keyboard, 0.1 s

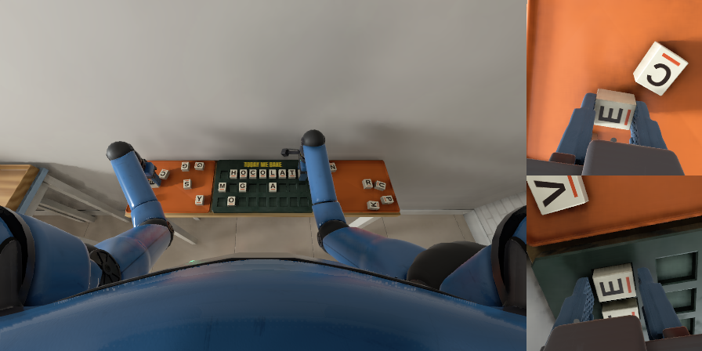R 170 782 430, 0 100 0, 0 0 -100, 47. L -471 786 384, 0 100 0, 99 0 10, 37. Base. Head 0 62. Camera 821, 0 88 47, 100 0 0

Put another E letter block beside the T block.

R> d1 r5 L> d2 r8 x10
